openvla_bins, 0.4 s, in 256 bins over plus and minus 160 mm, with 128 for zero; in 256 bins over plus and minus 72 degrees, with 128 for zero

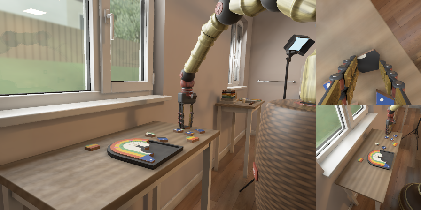R 160 108 1202, -2 99 13, 93 -3 37, 43. Camera 289, 2 -99 -13

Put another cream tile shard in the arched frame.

128 125 127 128 128 128 72
